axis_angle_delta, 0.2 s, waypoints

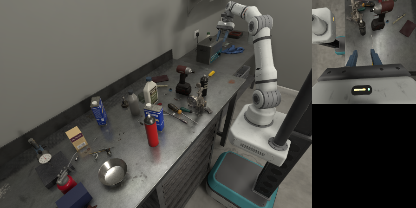R 486 -315 354, 1 54 -84, 100 -2 0, 40. Base. Camera 15 954 853, 53 -56 -64, -77 -63 -10

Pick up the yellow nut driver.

position: -0.3 0.1 0.2; rotation: -0.56 -0.82 -0.04 0.2
base: 1.6 0.2 -2.9
